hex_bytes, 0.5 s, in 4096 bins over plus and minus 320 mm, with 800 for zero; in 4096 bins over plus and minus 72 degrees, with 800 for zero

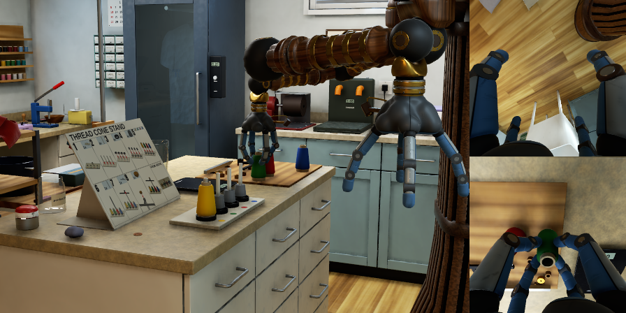R 89 428 2412, 0 100 0, -92 0 -38, 38, tips 0 -29 179, 29 0 178, 0 29 179, -29 0 179. L 335 278 1266, 0 100 0, 18 0 98, 195, tips 0 110 179, 110 0 179, 0 -110 179, -110 0 179. Base. Camera 1376, 0 17 99, 100 0 0

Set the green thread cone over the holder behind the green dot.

82681C6B3800800800E138008008007F98007FD8007F97FC800800800800800800800800800000800800800800800800800800800800800800800800800
